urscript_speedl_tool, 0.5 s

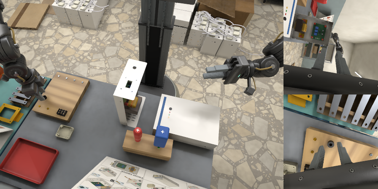R -457 733 431, 0 100 0, -24 0 97, 34. L 241 535 406, -99 1 -11, 0 -100 -1, 26. Base. Camera 794, 0 86 51, 100 0 0

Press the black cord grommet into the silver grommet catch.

speedl(in_tool([0.001, -0.001, 0.032, 0.00, 0.00, 0.00]), a=5) # right
rq_move(255) # right
speedl(in_tool([0.000, 0.000, 0.000, 0.00, 0.00, 0.00]), a=5) # left
rq_move(195) # left
set_base([0.000, 0.000, 0.000])
